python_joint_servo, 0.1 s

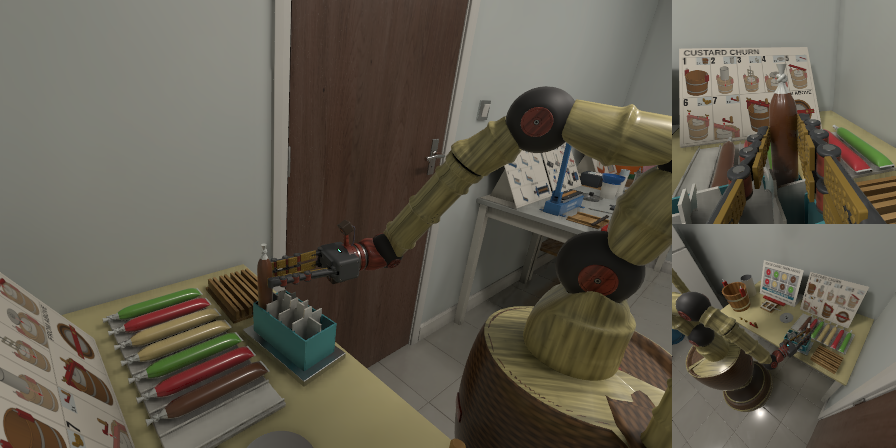R joints 23 -20 94 75 114 73 28, 618 19 148, 78 62 -4, 62 -78 2, 29. Torso joints 88. Base. Camera 392 662 540, 15 -92 -37, -98 -19 7
arm.servo_j([0.395, -0.358, 1.645, 1.302, 1.987, 1.278, 0.483])
arm.gripper.move(0.029)
torso.move(0.088)
base.move(0.000, 0.000, 0.000)

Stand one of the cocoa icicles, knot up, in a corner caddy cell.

arm.servo_j([0.394, -0.356, 1.647, 1.301, 1.988, 1.278, 0.480])
arm.gripper.move(0.044)
